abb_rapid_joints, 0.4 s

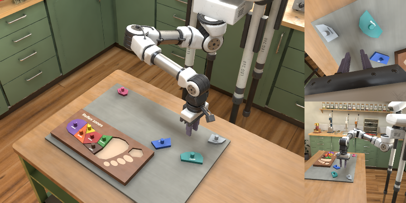R joints 37 102 -88 118 -79 86 -2, 633 170 82, 1 1 -100, 99 -12 1, 30. Torso joints 606. Base. Camera 1407 553 1000, -59 -44 -67, -60 80 1
MoveAbsJ [36.7,102.1,-87.9,118.5,-79.0,85.6,-1.6], vmax, fine, tool0;
g_MoveTo 29.6;
Set_torso [606.0];
Set_base [0.0,0.0,0.0];

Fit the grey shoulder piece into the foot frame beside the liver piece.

MoveAbsJ [26.3,103.4,-88.2,121.6,-78.2,83.9,11.6], vmax, fine, tool0;
Set_base [0.1,0.0,0.0];
